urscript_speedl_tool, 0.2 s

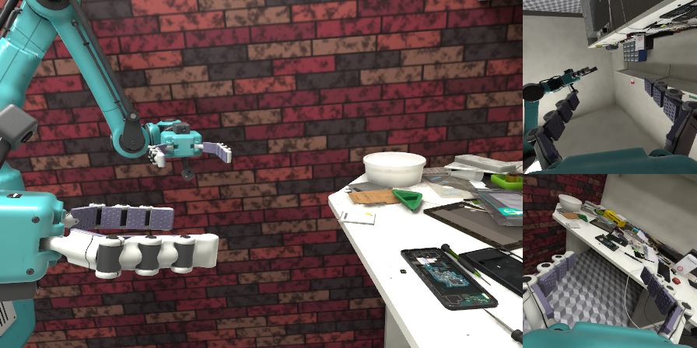R -77 133 279, 84 29 46, 51 -14 -85, 116. L -133 137 602, 43 8 -90, 89 11 43, 116. Camera 332, -2 28 96, 100 7 0

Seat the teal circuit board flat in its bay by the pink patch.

speedl(in_tool([0.000, 0.000, 0.000, 0.00, 0.00, 0.00]), a=5) # right
rq_move(0) # right
speedl(in_tool([0.029, 0.099, 0.084, -0.01, 0.52, 0.44]), a=5) # left
rq_move(55) # left
